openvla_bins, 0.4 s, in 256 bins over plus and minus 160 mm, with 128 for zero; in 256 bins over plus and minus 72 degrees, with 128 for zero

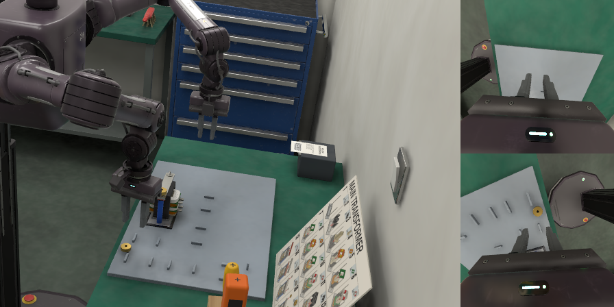R -232 159 1578, -12 88 46, -93 -26 26, 36. L -70 -57 1903, -12 88 46, 99 15 -4, 24. Base. Camera 975, 12 -88 -46

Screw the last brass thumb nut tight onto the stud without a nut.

115 155 120 130 110 118 84 128 128 128 128 128 128 56 128 128 128
